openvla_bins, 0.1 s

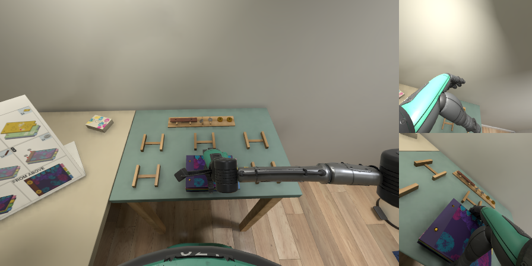R 32 135 593, -2 63 78, -8 -78 63, 96, tips 15 -20 118, 21 113 119, 4 106 125, -12 109 120, -27 105 102. L -59 -260 261, 82 14 55, 36 62 -70, 96, tips 15 12 123, 21 -106 124, 4 -106 125, -13 -107 122, -28 -104 102. Base. Head 0 48. Camera 564, 0 -64 -77

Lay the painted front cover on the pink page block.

128 128 128 128 128 128 255 128 128 128 128 128 128 128 128 128 128 128 128 128 128 128 128 128 128 128 128 128 255 128 128 128 128 128 128 128 128 128 128 128 128 128 128 128 128 128 128 128 128
